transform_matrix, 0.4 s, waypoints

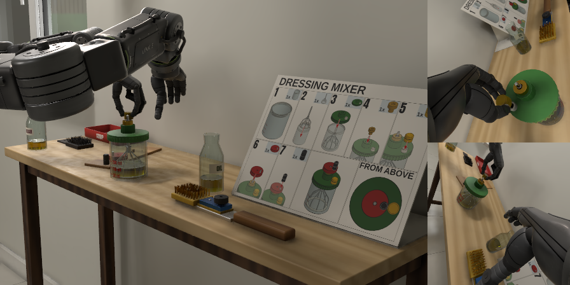R 446 -318 209, 7 7 -100, 70 71 10, 81, tips 13 -25 94, 17 104 95, 3 104 96, -11 105 93, -24 99 76. L 556 -26 159, 0 -1 -100, -64 77 -1, 16, tips 13 -25 104, 19 -53 105, 5 -54 105, -9 -36 47, -18 -35 43. Base. Camera -256 -1255 394, 65 73 -21, 74 -67 1
right matrix: -0.710 0.701 0.068 0.446 0.704 0.707 0.067 -0.318 -0.002 0.095 -0.995 0.209; gripper: 0.081; thumb: 0.013 -0.025 0.094; index: 0.017 0.104 0.095; middle: 0.003 0.104 0.096; ring: -0.011 0.105 0.093; little: -0.024 0.099 0.076
left matrix: -0.770 -0.639 0.001 0.556 -0.639 0.770 -0.012 -0.026 0.007 -0.010 -1.000 0.159; gripper: 0.016; thumb: 0.013 -0.025 0.104; index: 0.019 -0.053 0.105; middle: 0.005 -0.054 0.105; ring: -0.009 -0.036 0.047; little: -0.018 -0.035 0.043
base: 0.000 0.000 0.000

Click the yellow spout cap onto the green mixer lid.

right index: 0.018 0.104 0.095; little: -0.024 0.100 0.075
left matrix: -0.769 -0.639 0.001 0.556 -0.639 0.769 -0.012 -0.026 0.007 -0.010 -1.000 0.159; gripper: 0.000; thumb: 0.013 -0.041 0.099; index: 0.019 -0.044 0.102; middle: 0.005 -0.046 0.102
